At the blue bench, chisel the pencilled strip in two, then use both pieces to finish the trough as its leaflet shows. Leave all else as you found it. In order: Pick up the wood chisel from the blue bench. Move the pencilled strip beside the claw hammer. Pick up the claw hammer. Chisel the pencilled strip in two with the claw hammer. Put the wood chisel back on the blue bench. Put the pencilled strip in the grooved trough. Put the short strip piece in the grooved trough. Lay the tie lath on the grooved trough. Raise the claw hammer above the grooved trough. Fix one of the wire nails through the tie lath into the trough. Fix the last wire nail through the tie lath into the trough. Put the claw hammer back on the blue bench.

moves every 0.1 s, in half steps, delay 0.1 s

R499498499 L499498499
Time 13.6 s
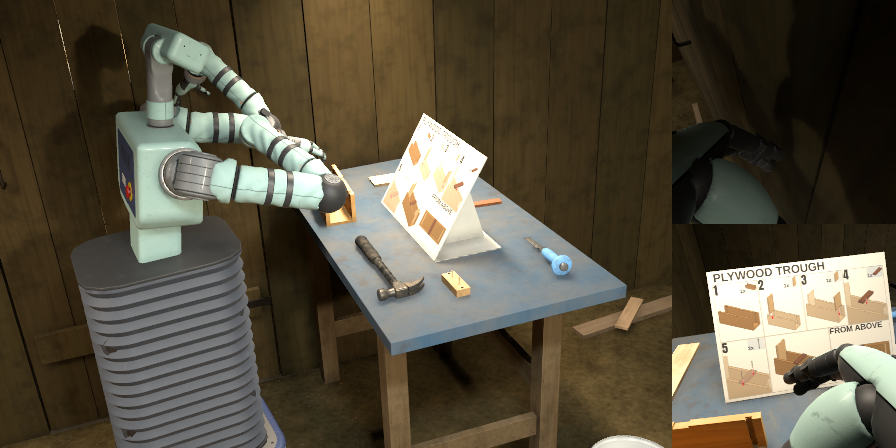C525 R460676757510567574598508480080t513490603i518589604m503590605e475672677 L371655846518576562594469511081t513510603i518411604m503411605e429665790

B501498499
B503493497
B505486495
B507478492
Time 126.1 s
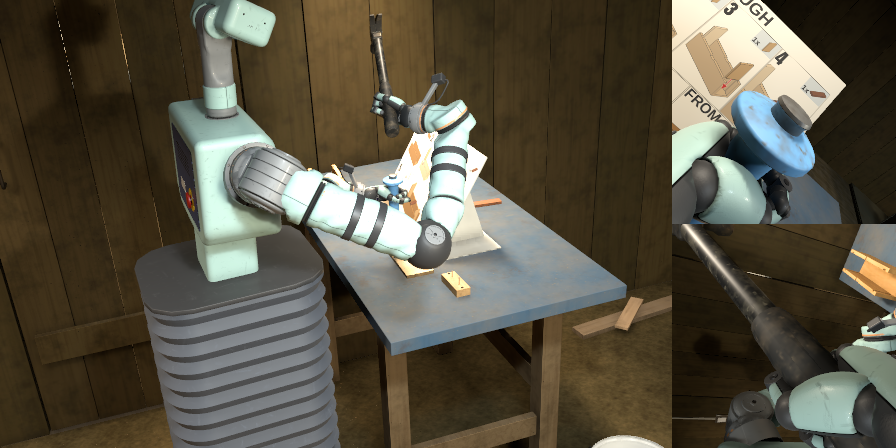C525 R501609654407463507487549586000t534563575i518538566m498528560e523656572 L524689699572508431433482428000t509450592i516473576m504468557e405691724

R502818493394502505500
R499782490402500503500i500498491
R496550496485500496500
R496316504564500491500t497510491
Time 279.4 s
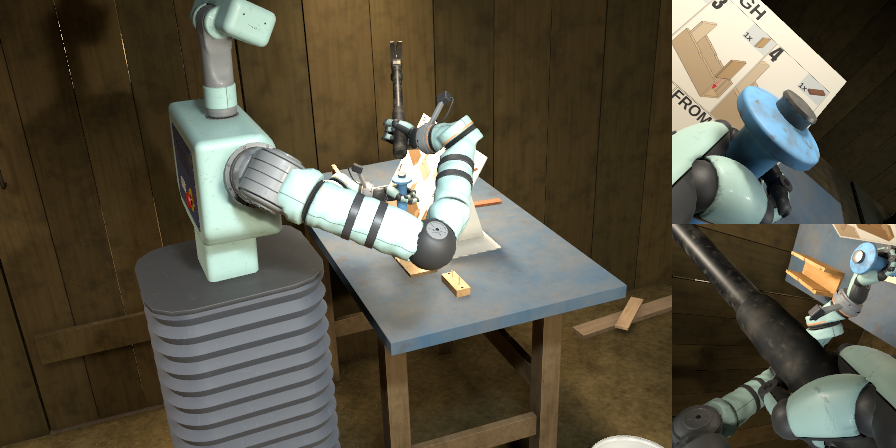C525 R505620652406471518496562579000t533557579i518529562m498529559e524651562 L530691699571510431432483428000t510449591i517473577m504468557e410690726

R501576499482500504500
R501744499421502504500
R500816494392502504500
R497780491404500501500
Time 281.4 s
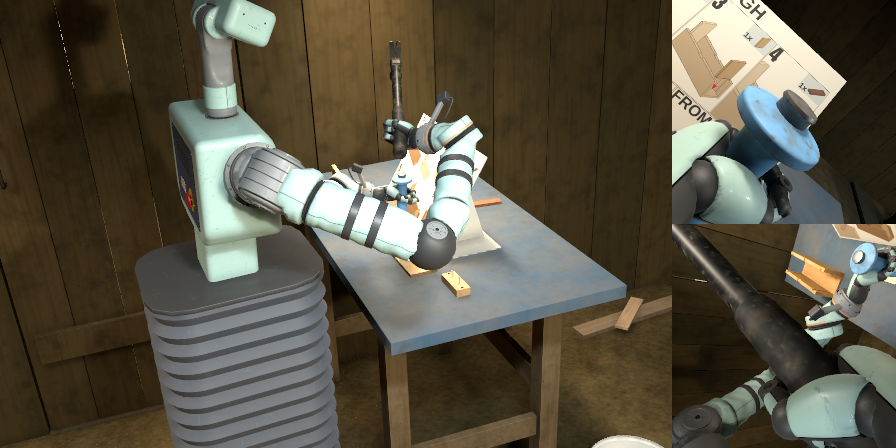C525 R505620652406471518496562579000t533557579i518529562m498529559e524651562 L529691699571510431432483428000t510449591i517473577m504468557e410690726

R501576499480500503500
R500744497421502504500
R497818494394502505500
R497782491404500501500
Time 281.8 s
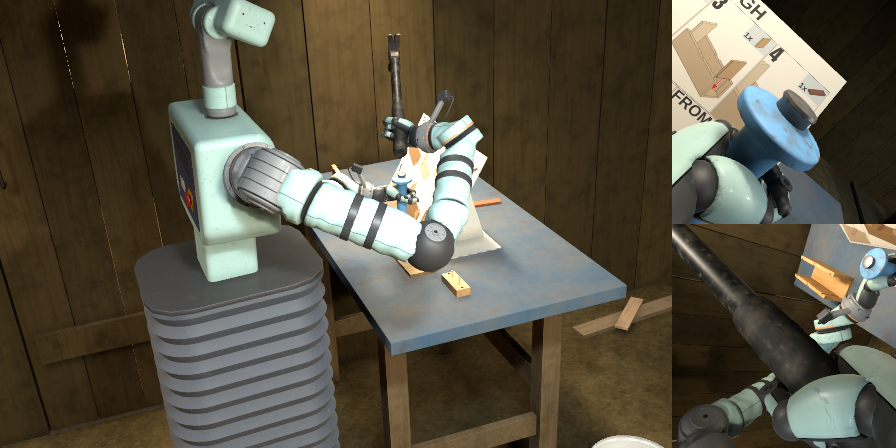C525 R505634652407471522495572570000t533557579i518529562m498529559e522653559 L530691699571510431432483428000t510449591i517473577m504468557e411690726

R496550496483498494500
R496330504558500491500
R494334503557500492500
R494430497
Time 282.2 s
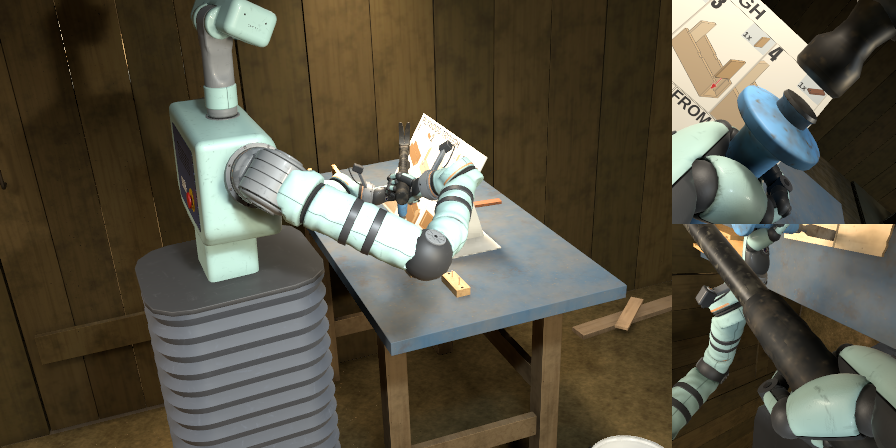C525 R506650652407475528493585553000t534557578i518530562m499528561e521654558 L530691699571510431432483428000t510449591i517473577m504468557e411690727

hold
hold
R500422503527498493500
R496350504547498488500
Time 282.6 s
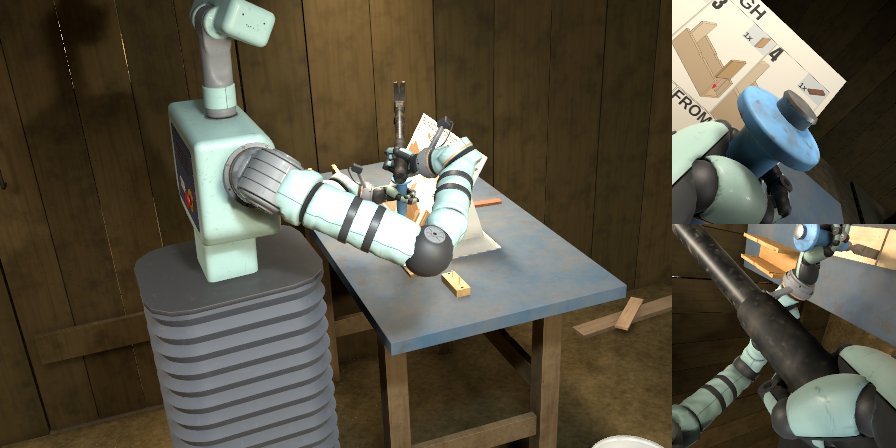C525 R505642652407474526494580560000t533557579i518529562m498529560e522653558 L530691699571510431432483428000t510449591i517473577m504468557e411690726

R491324503555498485500
R492360500544498488500
R497540500486500494500
R499732499425500500500
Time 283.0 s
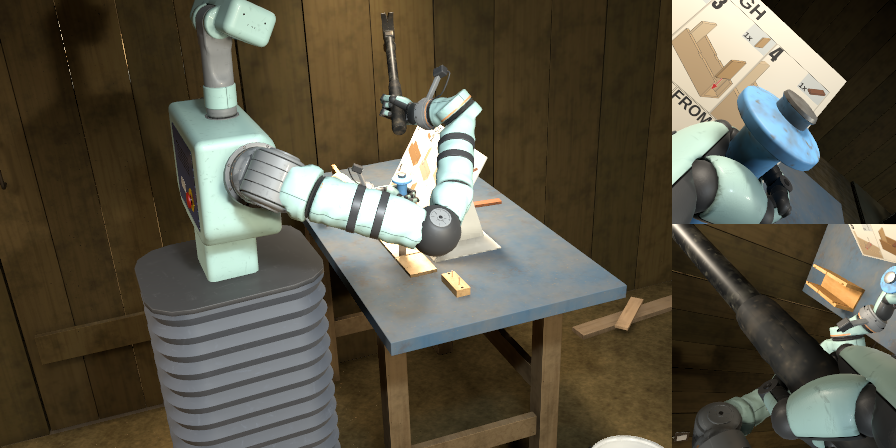C525 R505610652404476517499559581000t533557579i518529562m498529559e526645564 L529691699571510431432483428000t510449591i517473577m504468557e410690726

R500820494392500504500
R499784493401500501500
R497550497483500494500
R496316501564500491500
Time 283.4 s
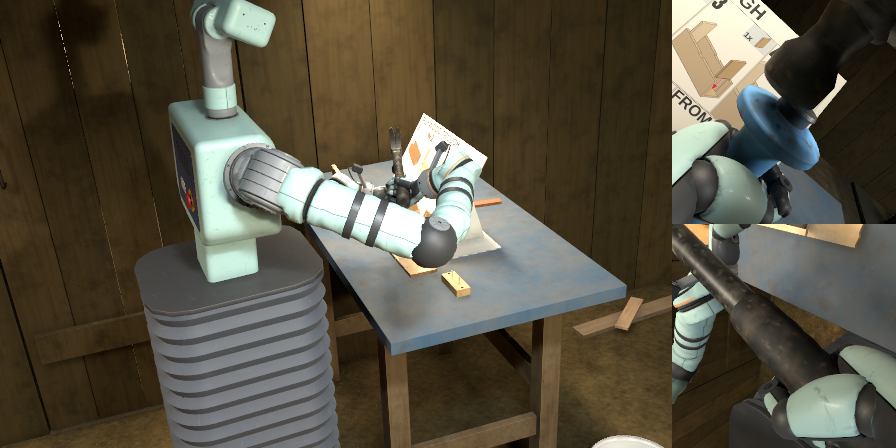C525 R505667652405487528495596527000t532556580i517528562m498530559e524651562 L530691699571510431433483428000t510449591i517473577m504468556e411690727

R494228503592500491500
R496240499593500493500
R497310497574500498500
R499400499542500501500
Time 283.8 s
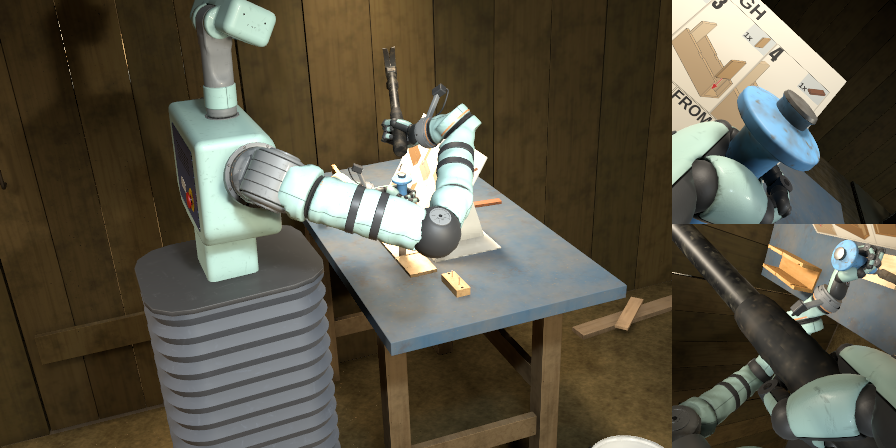C525 R504621652404480520500570572000t533557579i518529562m498528559e526645562 L529691699571510431432483428000t510449591i517473577m504468557e410690726

R501576501480500503500
R501744499421500504500
R500818494394502505500
R496782493402500503500
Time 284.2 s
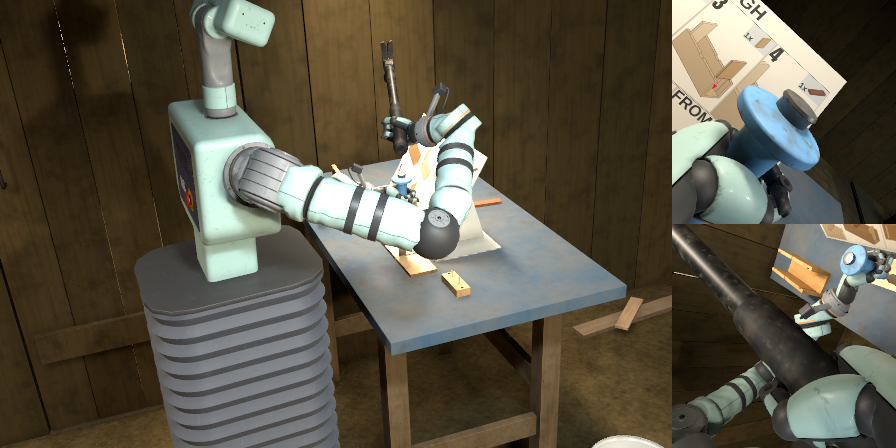C525 R505635652405481523499579561000t533557579i518529562m498529559e525648560 L529691699571510431432483428000t510449591i517473577m504468557e411690726

R494548497483500494500
R497314503564500491500
R496228501592500491500
R496240499593500493500
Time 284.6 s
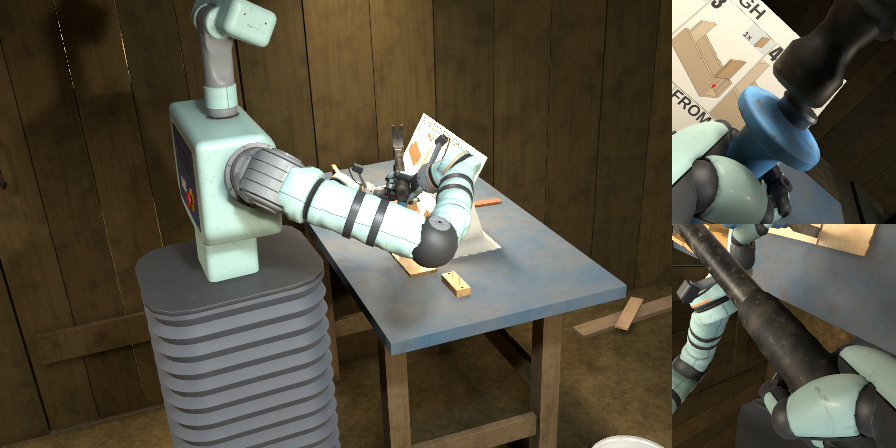C525 R505650652405484526497589545000t534557579i518530563m498528560e524648559 L530691699571510431432483428000t510449591i517473577m504468557e411690727

R496308499574498495500
R500398500542498501500
R501576501482502504500
R501744499421502504500
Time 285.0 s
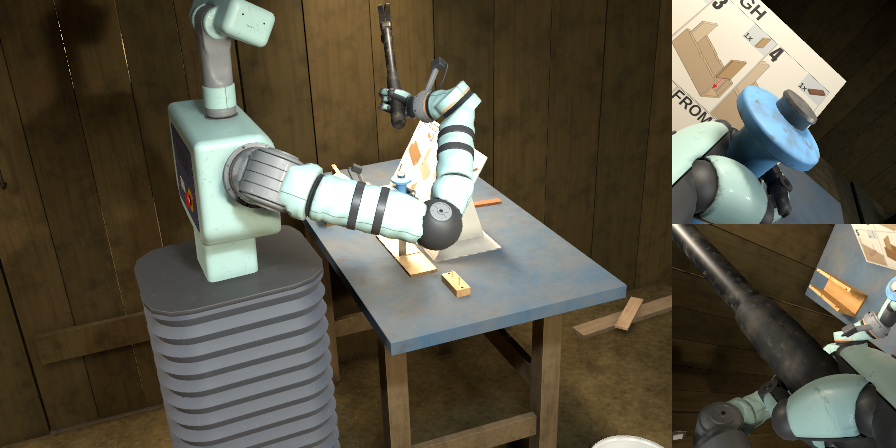C525 R504609652404478516500558581000t533557579i518529562m498528559e527643564 L529691699571509431432483428000t510449591i517473577m504468556e411690726

R499818493392502504500
R496782493402500503500
R496550499485498496500
R497316503564500491500
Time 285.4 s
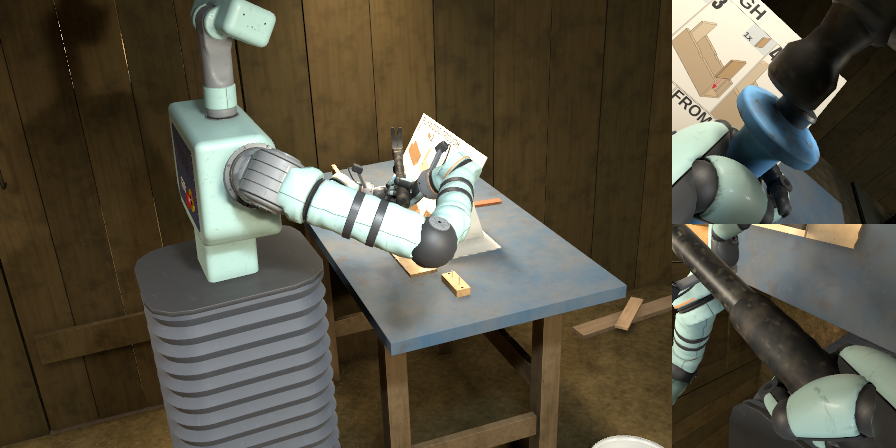C525 R505667652405487529495596527000t532556579i517528562m498530559e524651561 L530691699571510431433483428000t510449591i517473577m504468556e411690727

R496228501591500490500
R496238499593500493500
R496308499575500497500
R500400500542500501500
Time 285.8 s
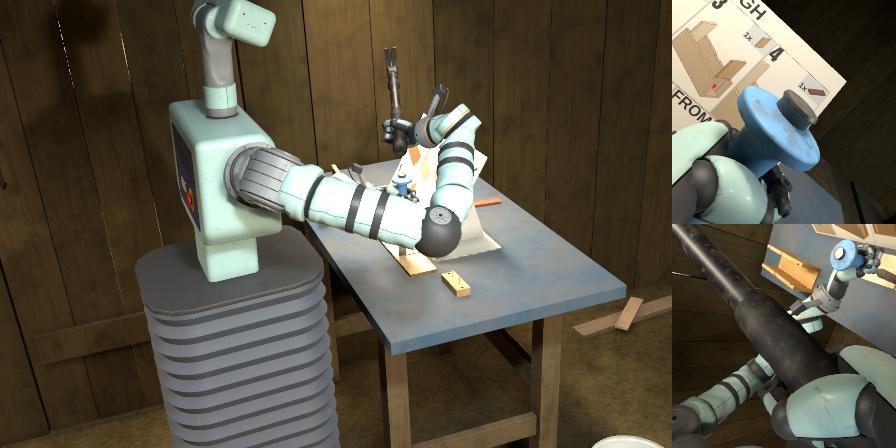C525 R505621652404480520500570572000t533557579i518529562m498528559e526644561 L530691699571510431432483428000t510449591i517473577m504468557e410690726

R503578500479500504500
R501744499421500504500
R499818496394500505500
R496780493404500501500
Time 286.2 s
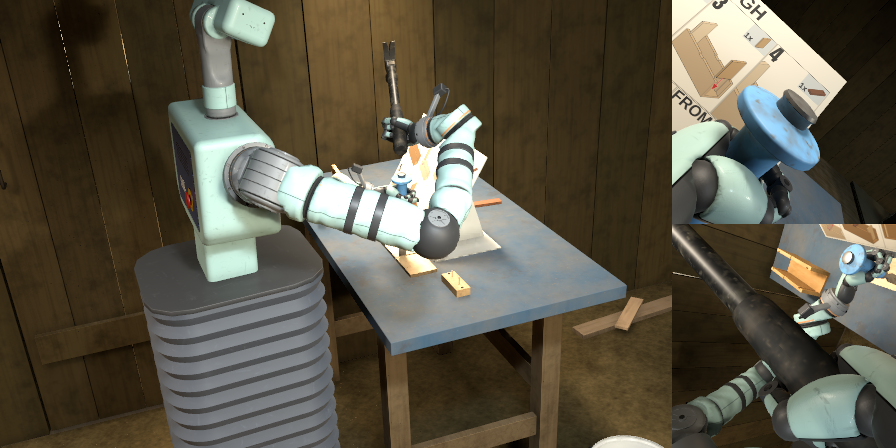C525 R505635652405481523499579561000t533557579i518529562m498528559e525647560 L529691699571510431432483428000t510449591i517473577m504468557e411690726

R494550497483500494500
R496316501564500491500
R496228501592500491500
R497238500593500493500
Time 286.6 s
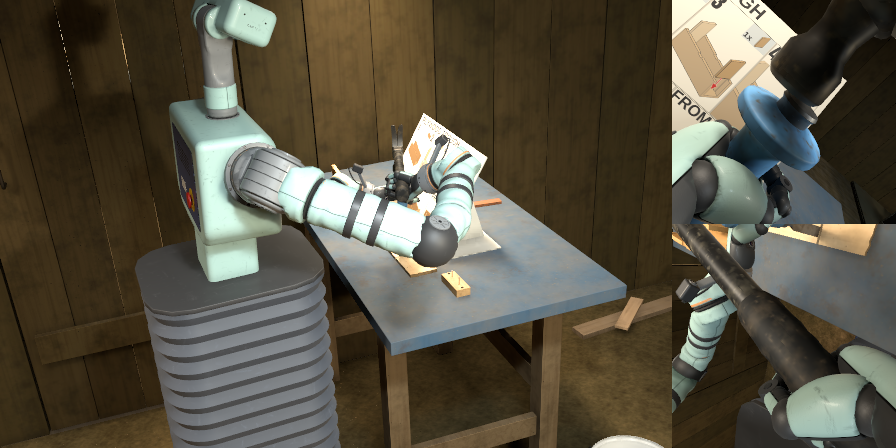C525 R505650652405484526497589545000t534557579i518529563m498528560e524648559 L530691699571510431432483428000t510449591i517473577m504468557e411690727

R496306499574500495500
R499398499542500501500
R503578500480500505500
R501746499421500504500
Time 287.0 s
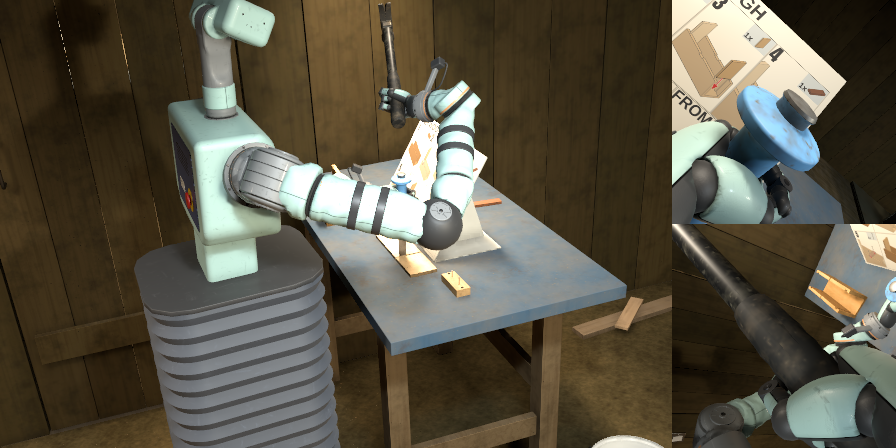C525 R504609652404478517501558581000t533557579i518529562m498528559e527643564 L529691699571510431432483428000t510449591i517473577m504468556e411690726

R499818496392500504500
R496782493404500501500
R494548497485500496500
R496314501562502492500
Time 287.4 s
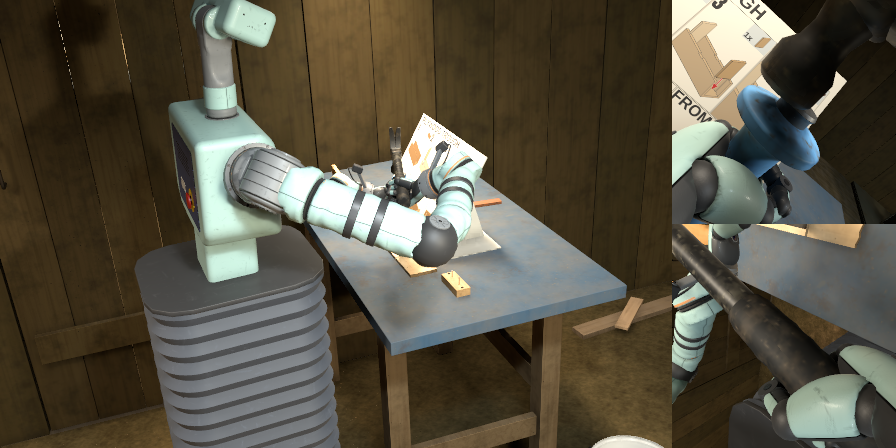C525 R505667652405487528495596528000t532556580i517528562m498529559e524650562 L530691699571510431433483428000t510449591i517473577m504468556e411690727

R497228503591500490500
R497242500595500492500
R497308497575498497500
R499398499542498501500t497506496
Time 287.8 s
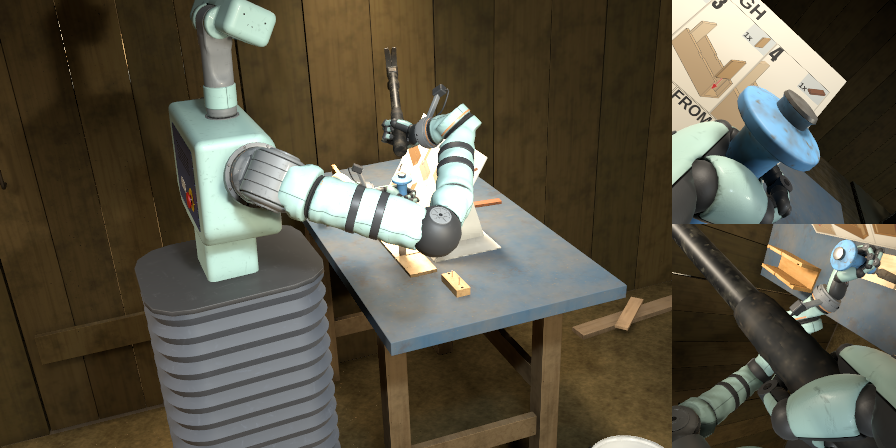C525 R505621652404480520501570572000t533557579i518529562m498528559e526644561 L530691699571510431432483428000t510449591i517473577m504468556e410690726

R501578501480502503500
R501744499421502504500
R499816493392502507500
R496780493402500503500
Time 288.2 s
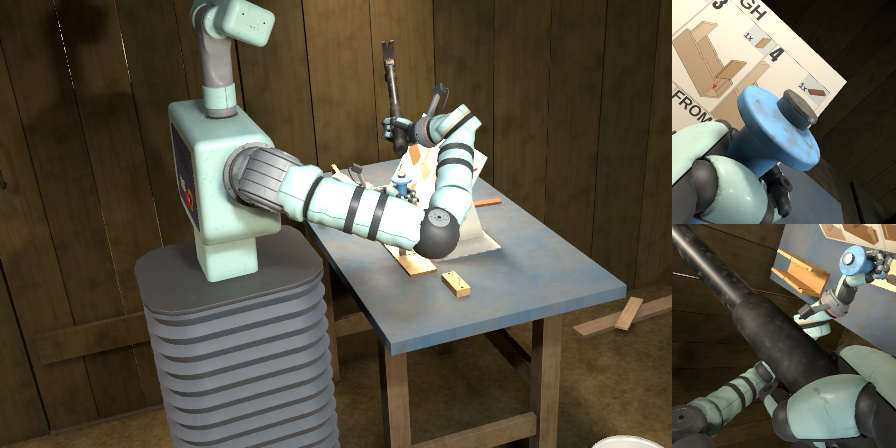C525 R505635652405481523499579561000t532557579i518529562m498528559e525647560 L529691699571510431432483428000t510449591i517473577m504468557e411690726

R494548497485498493500
R496332501558500491500
R496336499554500492500
R496430496527500496500
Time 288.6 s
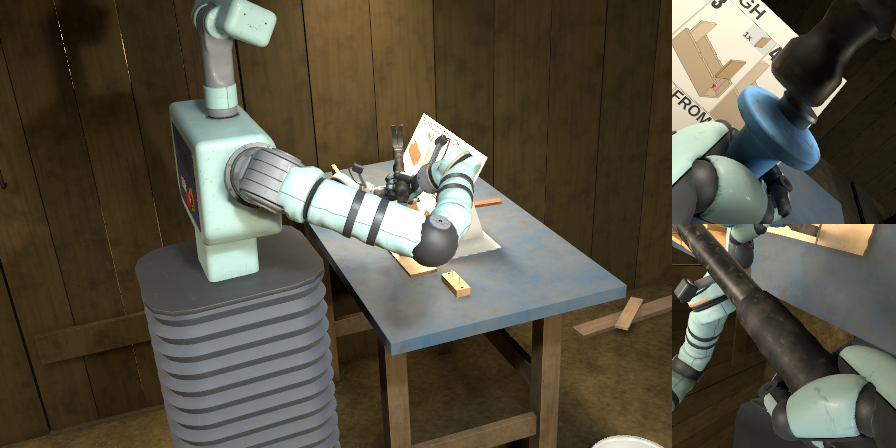C525 R505651652405484527497590543000t534556579i518529562m498528560e524648559 L530691699571510431432483428000t510449591i517473577m504468556e411690727

hold
hold
L499492501
L496484499
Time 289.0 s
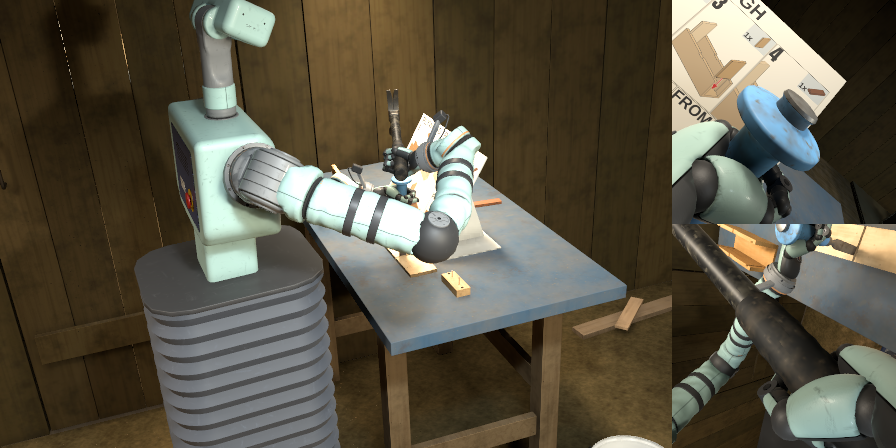C525 R505643651405483525498586551000t533556579i518529562m498528560e525647558 L530691699571510431432483428000t510449591i517473577m504468556e411690726

L487484496496500499500
L479492493496500499500
L482500493
L489504494497500500500
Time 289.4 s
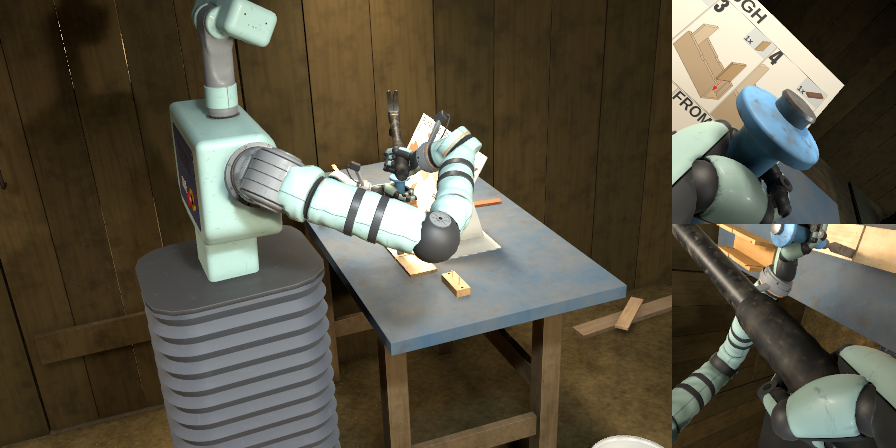C525 R505643652405483525498586551000t533556579i518529562m498528560e524647558 L528689699572508431433482428000t510449591i517473577m504468556e408690726

L494504497
L499500499500502500500
hold
hold
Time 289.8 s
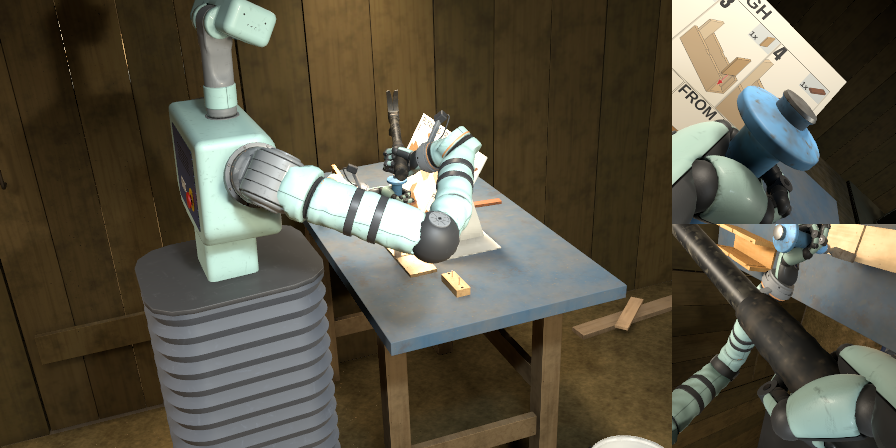C525 R505643652405483525498586551000t533556579i518529562m498528560e525647558 L527690698571507430432481429000t510449591i517473577m504468556e407691726

R484492498517504506500 L496500499503498500500
R475488494525510515500 L494502497504498501500
R482488493521508510500 L494504497
L496506499
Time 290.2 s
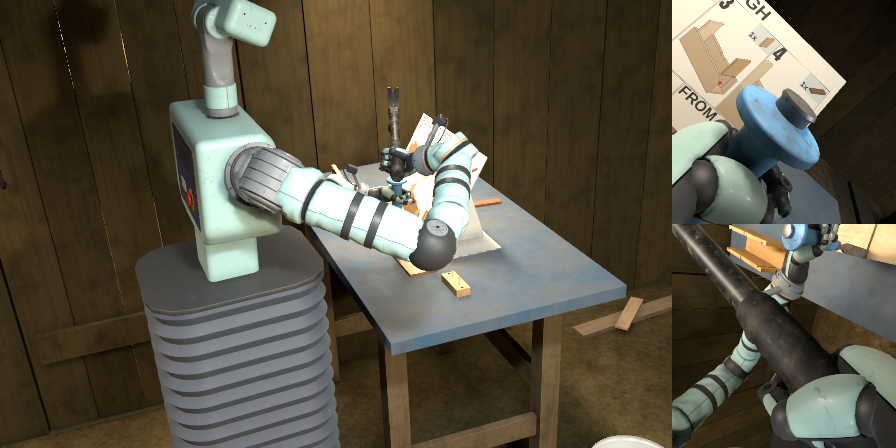C525 R502642652407475527495582556000t533556579i518529562m498528560e522651556 L526690698572508431433482428000t510449591i517473577m504468557e407691725

hold
R497496503509500497500
R497496503
hold
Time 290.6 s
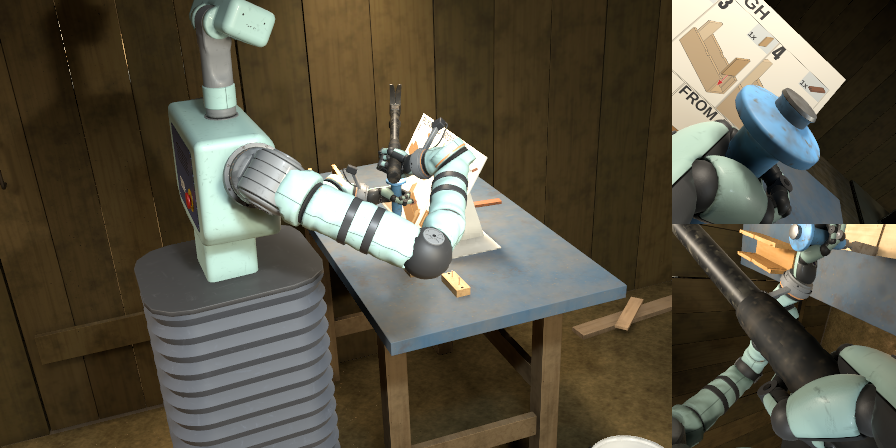C525 R502642651408473528494581558000t533556579i518529562m498528560e521653556 L526691698571509431433482428000t510449591i517473577m504468557e407691725

hold
L499496501
L499490501
L500492503
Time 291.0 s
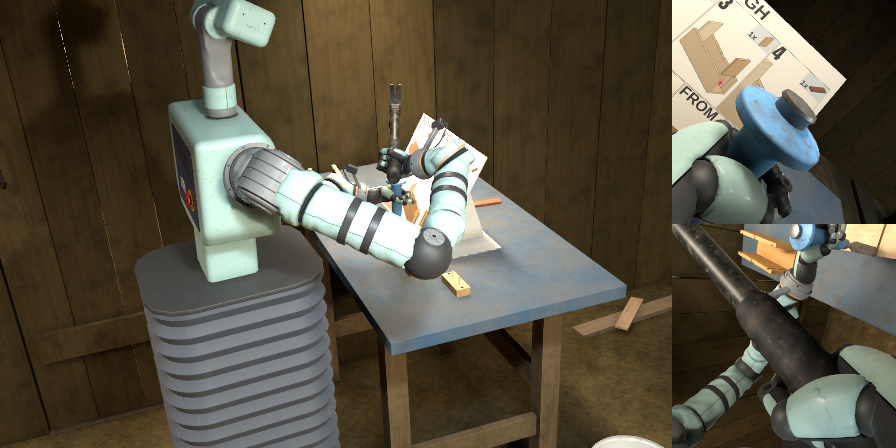C525 R502642651408472528494581559000t533556579i518529562m498528560e521653556 L526690698572509431433482428000t510449591i517473577m504468556e407691725

L500498503
L499502501
L496506499
hold
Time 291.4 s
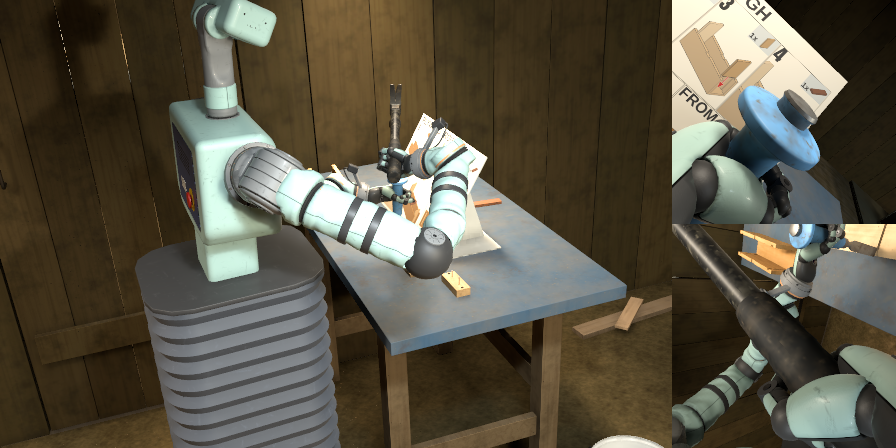C525 R502642651408473528494581559000t533556579i518529562m498528560e521653556 L527690699572508431433482428000t510449591i517473577m504468556e407691726

hold
hold
R500422503534500495500
R499348501561498491500 L499504501
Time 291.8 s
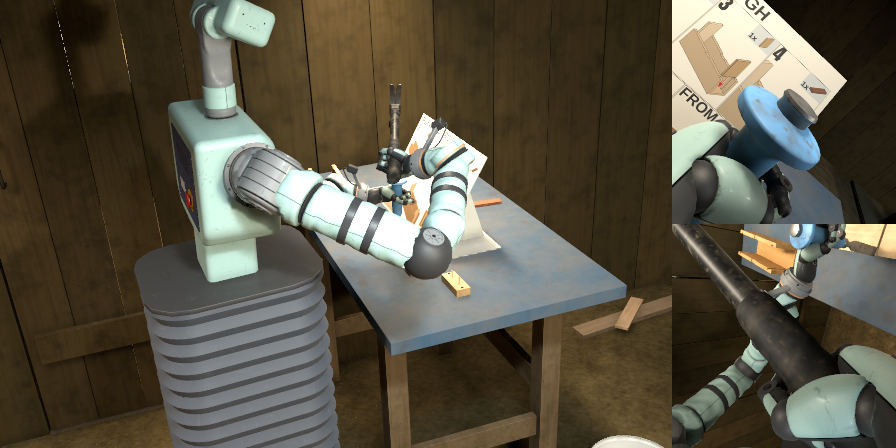C525 R502640651408472527494579561000t533556579i518529562m498528560e521653556 L527691699571509431433482428000t510449591i517473577m504468556e408691726

R497322500572496488500
R496360499560496492500
R497538500496500499500
R500730500428502503500
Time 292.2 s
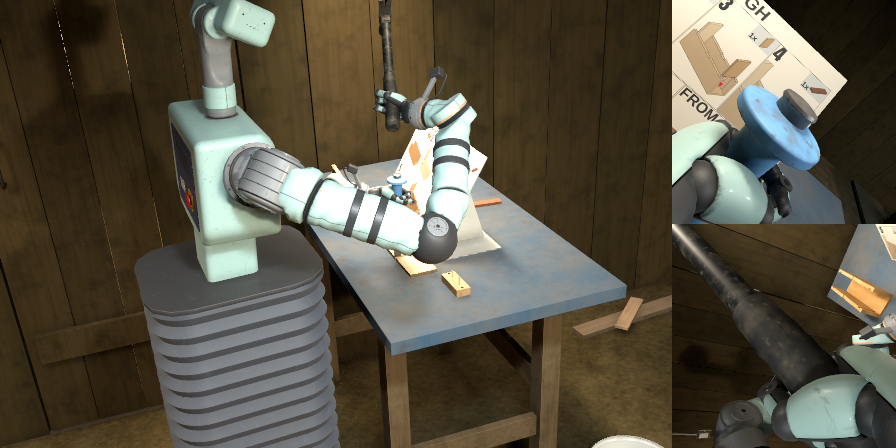C525 R502611651405471514496553585000t532556580i517529562m498528559e525650564 L526691699571509431433482428000t510449591i517473577m504468556e408691726

R502818493394502505500
R499784490402500503500
R496550496485498496500
R496314504565500490500
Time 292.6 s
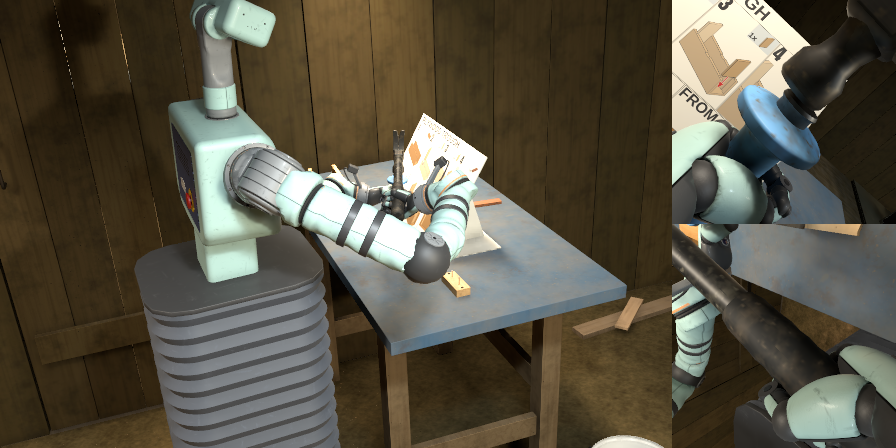C525 R502668650407479531491593537000t532556580i517528561m498529559e520655557 L527691699571510431433482428000t510449591i517473577m504468556e408691726

R494230506591500490500
R494242503595498492500
R496308499575498497500
R501398499542500501500
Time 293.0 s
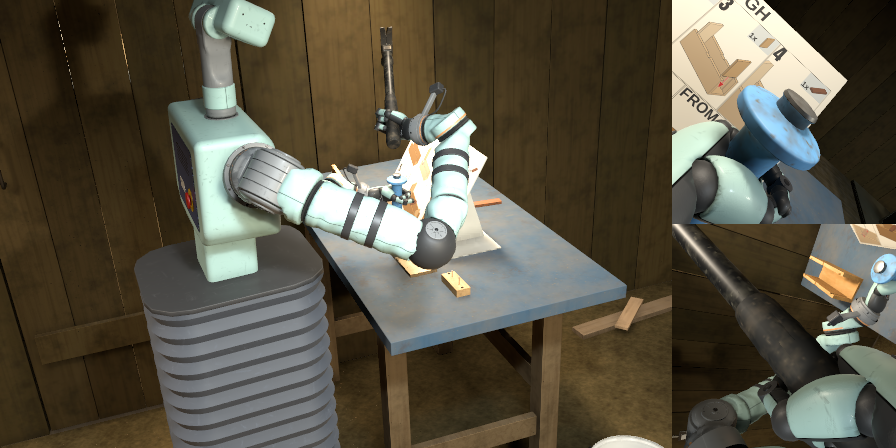C525 R502615651405471516496557582000t533556579i518529562m498528559e523651561 L526691699571509431433482428000t510449591i517473577m504468557e408690726

R503578500480502503500
R501744499421502504500
R499816493394502505500
R497782491402500503500
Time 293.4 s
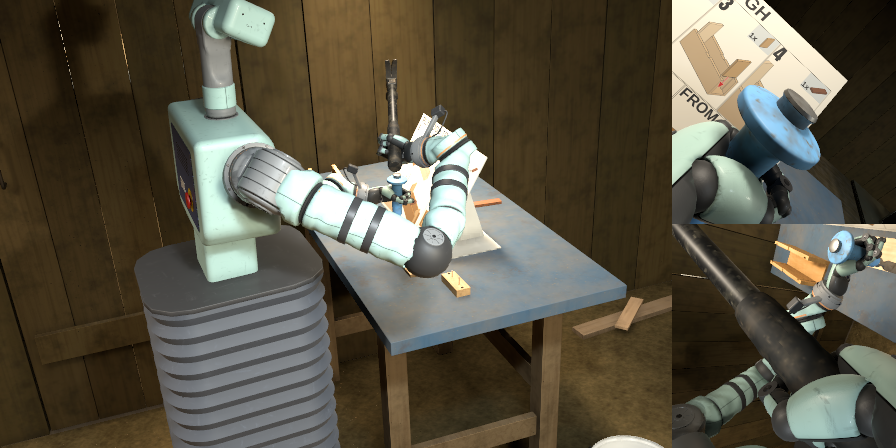C525 R502643651407474525494579561000t533556579i518529562m498528560e521653558 L527691699571510431433482428000t510449591i517473577m504468556e408690726

R496550499483498494500
R494312506565500490500
R494228506593500490500
R496242501595498492500
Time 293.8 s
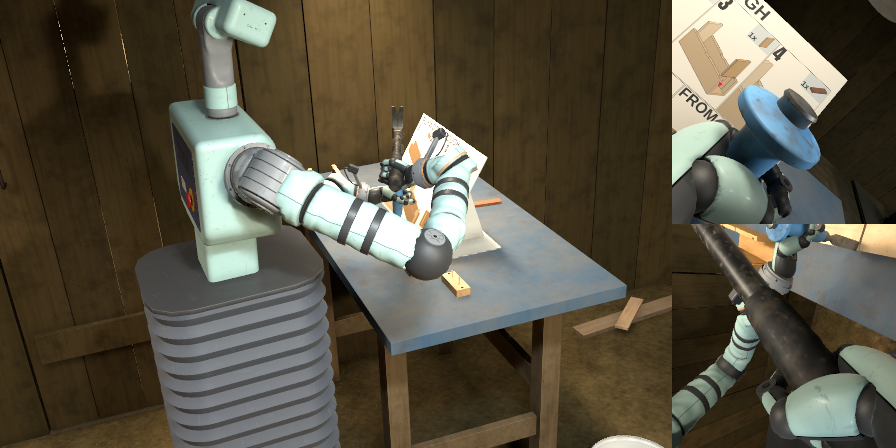C525 R502641651407474525495579561000t534556579i518529562m498528561e521654556 L527691699571510431433482428000t510449591i517473577m504468556e408691726

R497308497575498497500
R501398499542500501500
R503576500480502503500
R500744500421502504500
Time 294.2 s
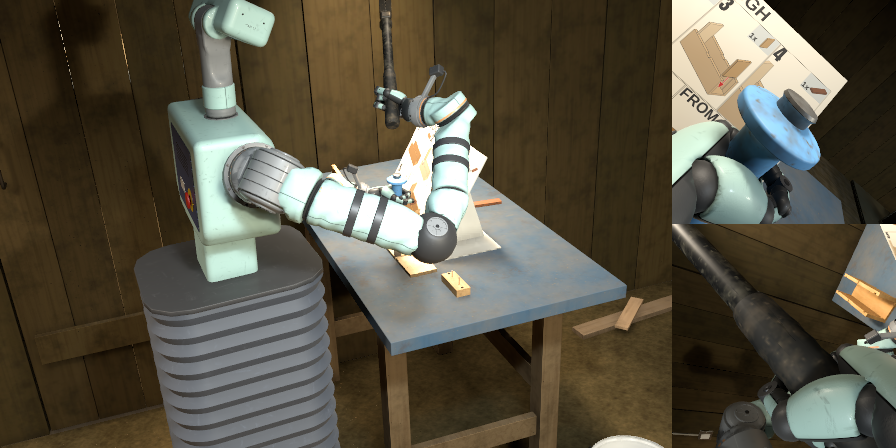C525 R502611651405471514497552586000t532556580i518529562m498529559e525650564 L526691699571509431433482428000t510449591i517473577m504468556e408691726

R499816493394502505500
R497780491404500501500
R497550497485498496500
R496312504565500490500
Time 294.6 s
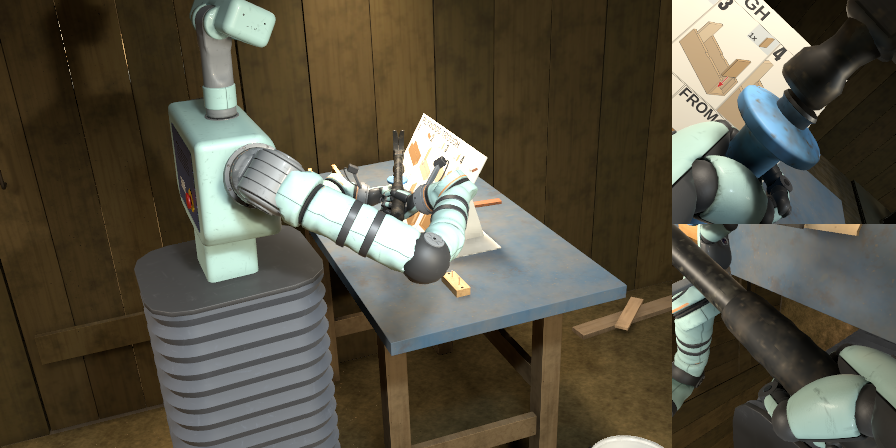C525 R502668650407479531491593537000t532556580i517529562m498530559e520656557 L527691699571510431433482428000t510449591i517473577m504468556e408691726

R494228506593500490500
R494242503595498492500
R496308499575498497500
R500396500542500501500
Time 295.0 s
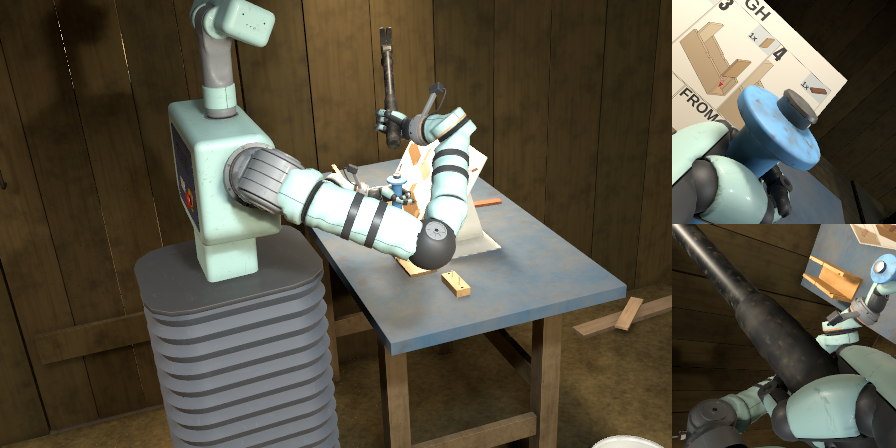C525 R502615651405472516496557582000t533556579i518529562m498529559e523651561 L526691699571509431433482428000t510449591i517473577m504468556e408690726

R503578500480502503500
R501744499421502504500
R499818493394502505500
R497782491404500501500
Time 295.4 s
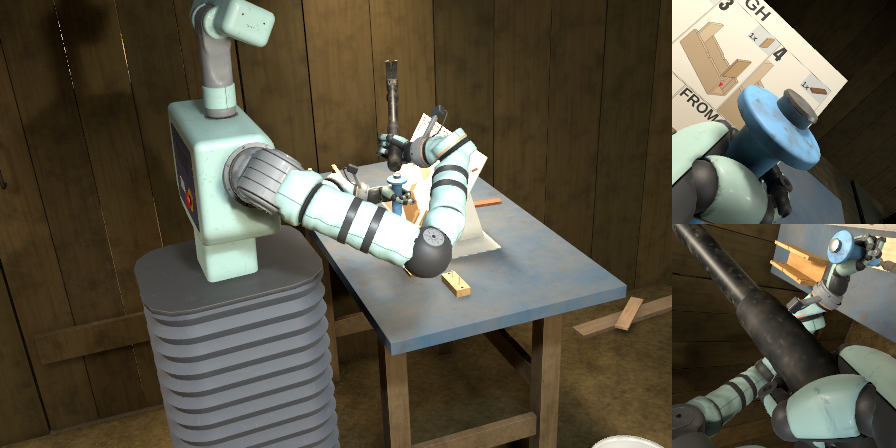C525 R502643651407474525494579561000t533556579i518529562m498529560e521654558 L526691699571510431433482428000t510449591i517473577m504468556e408690726

R496550496483498494500
R496312504564500491500
R494230506592500491500
R496240501595498492500
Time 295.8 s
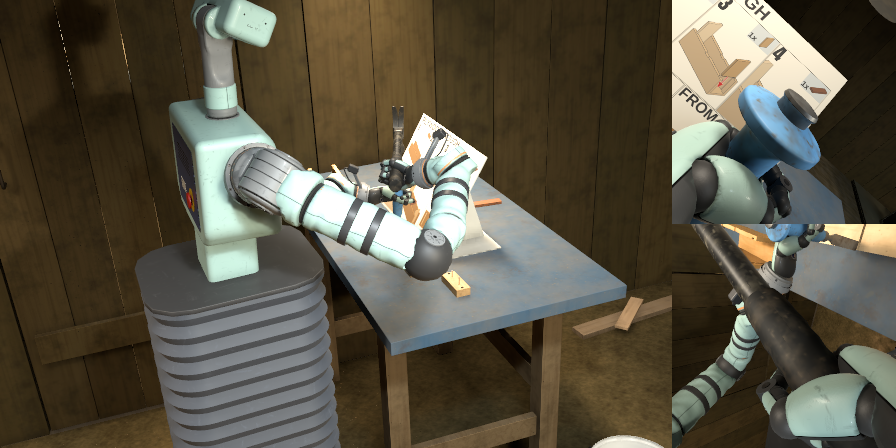C525 R502641651407474525495579561000t534556579i518529562m498528561e521654556 L527691699571510431433482428000t510449591i517473577m504468556e408691726

R499308499575498497500
R500398500542500501500
R503578500480502503500
R501744499421502504500
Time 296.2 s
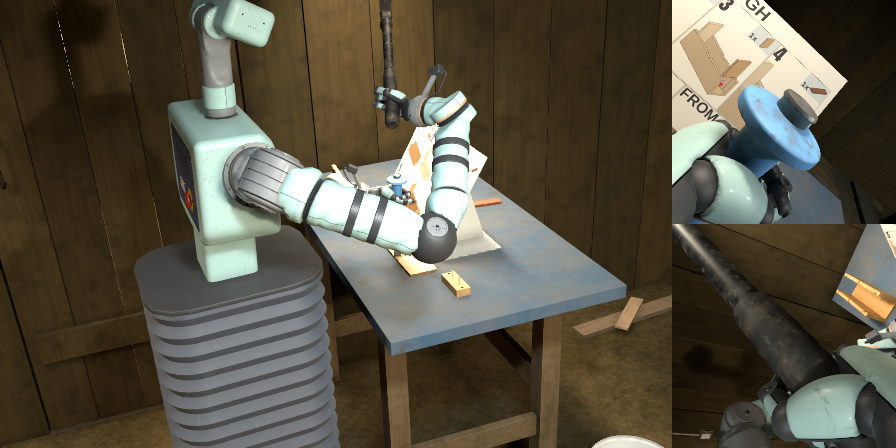C525 R502610651405471514497551586000t532556580i518529562m498529559e525650564 L526691699571509431433482428000t510449591i517473577m504468556e408691726

R499818493394502505500
R497782491404500501500
R494550497483498494500
R494314506565500490500
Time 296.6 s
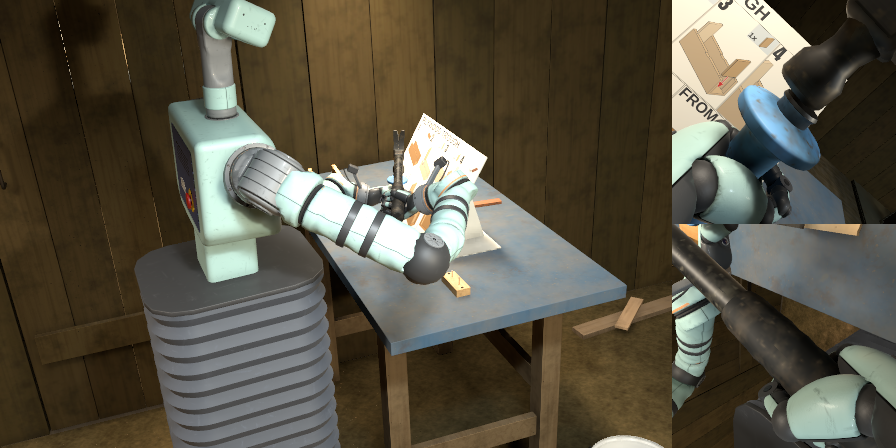C525 R502668650407479531491593537000t532556580i517529562m498530560e520656557 L527691699571510431433482428000t510449591i517473577m504468556e408691726

R494228506593500490500
R496240501595498492500
R499310499575498497500
R501398499542500501500
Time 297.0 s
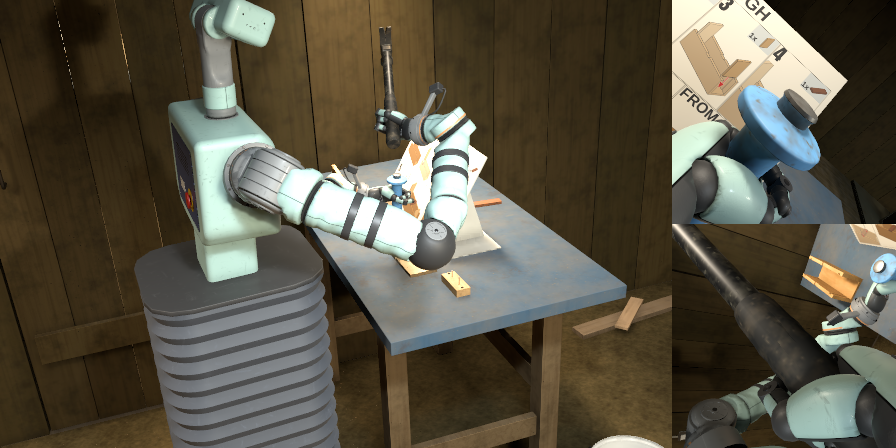C525 R501615651405472516496557582000t533556579i518529562m498529559e523651561 L526691699571509431433482428000t510449591i517473577m504468556e408690726

R503576500480502503500
R500744500421502504500
R499818493394502505500
R497782491402500503500
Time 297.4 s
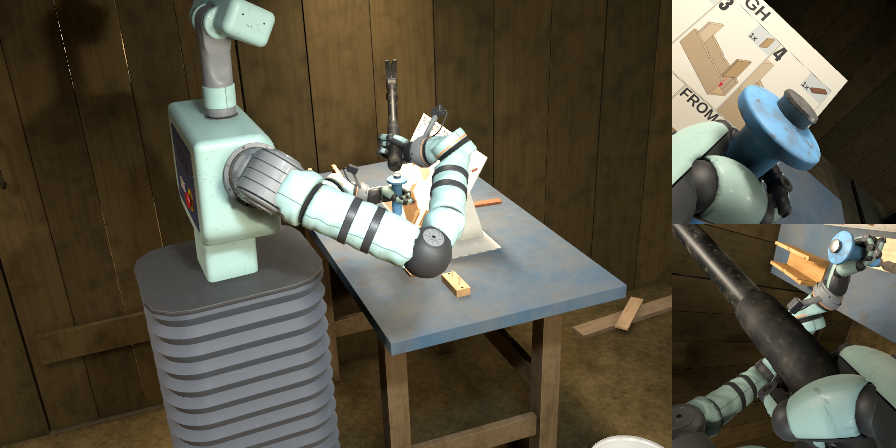C525 R502643651407474525494579561000t533556579i518529562m498529560e521654558 L527691699571510431433482428000t510449591i517473577m504468556e408690726

R496550496483498494500
R496332504560500490500
R494334503557500492500
R494430497
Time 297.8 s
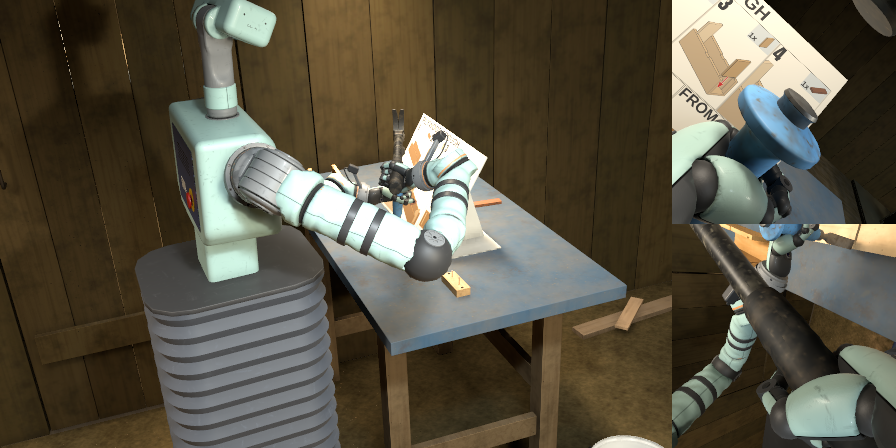C525 R502646651407476527495582557000t533556579i518529562m498529560e521654556 L527691699571510431433482428000t510449591i517473577m504468556e408690726

hold
hold
R527496510507502496500 L501494501
R549498519506502492500 L501484501
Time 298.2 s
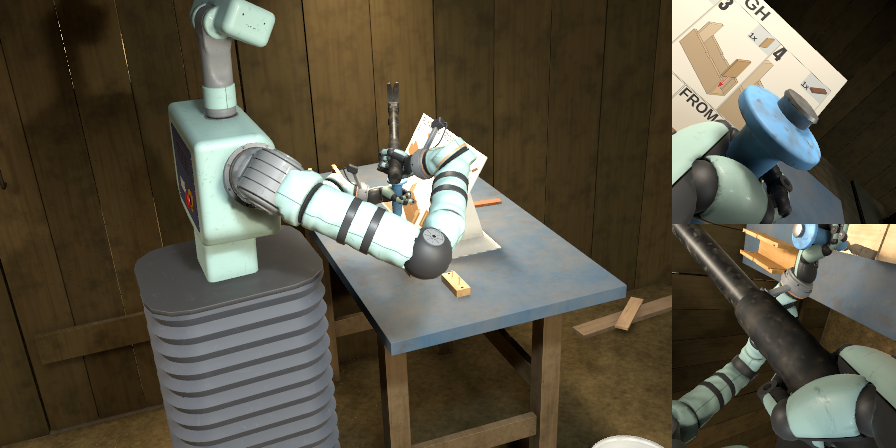C525 R503642650407475526495580560000t533556579i518529562m498529559e521653556 L527691699571510431433482428000t510449591i517473577m504468556e408691726

R555498522503504492500 L517484506
R549498519503504492500 L531492509
R528498509 L537496509497500497500
R506496500509502494500 L538496508
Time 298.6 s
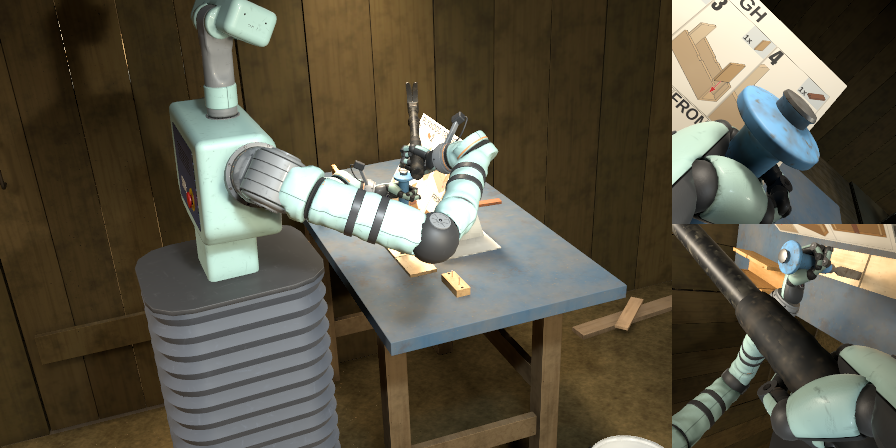C525 R515643655406479528499582558000t533556579i518529562m498529560e525649562 L532689701571508430432482429000t510449591i517473577m504468556e412690727

R494494497 L537498506
L532500508501500499500
L518504505
L504508501
